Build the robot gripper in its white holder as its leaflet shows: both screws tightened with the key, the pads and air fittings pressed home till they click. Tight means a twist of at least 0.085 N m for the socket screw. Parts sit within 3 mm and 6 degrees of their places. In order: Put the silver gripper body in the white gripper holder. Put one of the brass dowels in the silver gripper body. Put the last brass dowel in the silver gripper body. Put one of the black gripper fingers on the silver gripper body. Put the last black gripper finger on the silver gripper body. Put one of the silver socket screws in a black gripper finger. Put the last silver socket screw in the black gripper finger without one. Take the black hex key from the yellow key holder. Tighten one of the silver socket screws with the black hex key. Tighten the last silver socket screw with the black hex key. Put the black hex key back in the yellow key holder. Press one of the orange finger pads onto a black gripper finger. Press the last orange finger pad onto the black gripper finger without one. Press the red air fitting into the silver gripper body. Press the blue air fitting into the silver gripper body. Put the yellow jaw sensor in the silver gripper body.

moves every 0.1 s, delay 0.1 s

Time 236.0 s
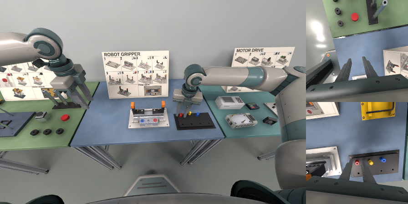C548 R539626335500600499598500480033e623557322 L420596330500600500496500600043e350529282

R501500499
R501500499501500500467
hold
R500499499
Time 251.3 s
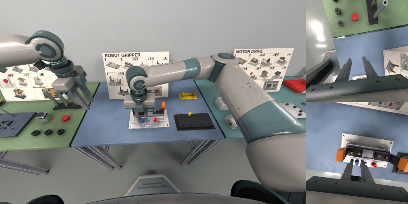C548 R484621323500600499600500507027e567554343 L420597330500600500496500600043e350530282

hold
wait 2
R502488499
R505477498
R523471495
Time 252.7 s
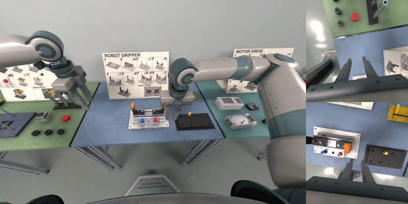C548 R525614323499600500600501507030e606551332 L420597330500600500496500600043e350530282

R563504529
R552504526
R542502522
R530502515
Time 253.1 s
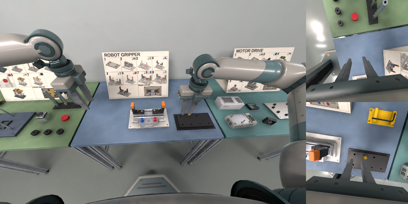C548 R545615332499600499600501507030e628552318 L420596330500600500496500600043e349530282

R520501510501501499500
R511500505
hold
hold
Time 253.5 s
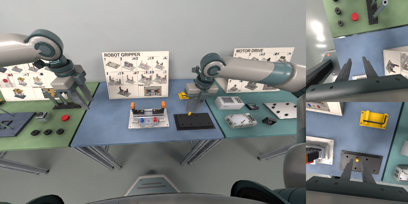C548 R552615336499600500600501506030e634552313 L420597330500600500496500600043e349530282

hold
hold
hold
R499499499
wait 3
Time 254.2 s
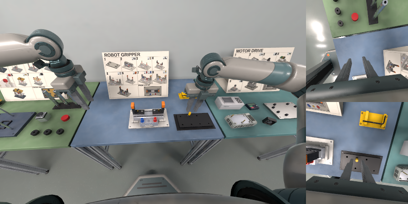C548 R552615336500600500600500506030e634552313 L420597330500600500496500600043e350530282

R500507499
R499514499
R500519499
R500518499
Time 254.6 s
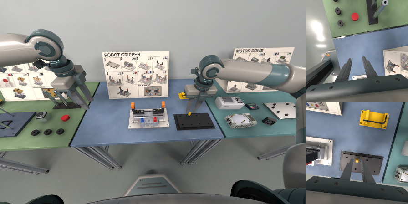C548 R552618336500600500600500506030e634554313 L420597330500600500496500600043e350530282

R500514499
R500510499
R500505499 L500499499
hold
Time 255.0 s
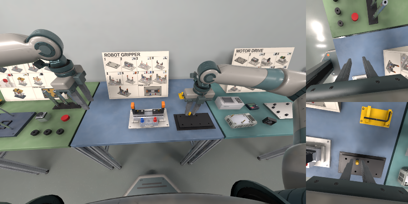C548 R552623336500600500600500506030e633557313 L420597330500600500496500600043e349530282

hold
hold
R500499499500500500470
hold
hold
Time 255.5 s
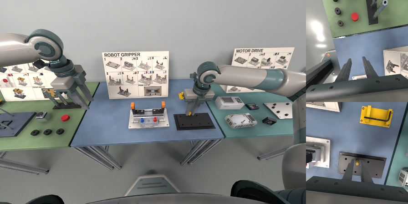C548 R552624336500600500600500506012e633557313 L420597330500600500496500600043e350530282

hold
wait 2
R500488499
R497476497
R482467488e487480513 Le501499502
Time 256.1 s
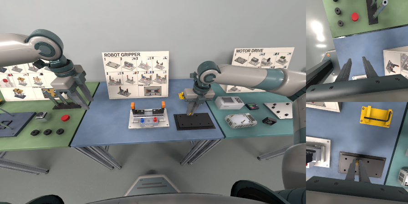C548 R552622336500600500600500506011e633557313 L420597330500600500496500600043e349530282

R464466476
R448471467
R439477463
R432480466
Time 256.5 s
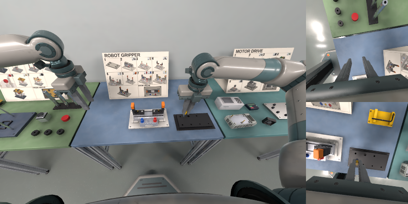C548 R540612329500600501600500506011e626551320 L420597330500600500496500600043e349530282

R429482473
R426482485
R425484495
R429490504e428490524
